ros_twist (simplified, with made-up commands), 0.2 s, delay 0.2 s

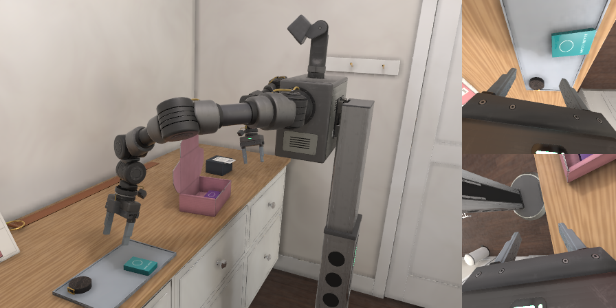R 360 -243 161, -25 26 -93, 97 0 -26, 76. L 497 592 117, 8 30 -95, -96 26 0, 87. Base. Camera -240 1421 708, 38 -88 -28, -91 -41 4

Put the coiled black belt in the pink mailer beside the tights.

right_twist: {linear: {x: 0.000, y: 0.000, z: 0.000}, angular: {x: 0.00, y: 0.00, z: 0.00}}
right_gripper: {position: 0.076}
left_twist: {linear: {x: 0.035, y: 0.210, z: -0.015}, angular: {x: 0.01, y: -0.02, z: -0.18}}
left_gripper: {position: 0.087}
cmd_vel: {linear: {x: 0.000, y: 0.000}, angular: {z: 0.00}}
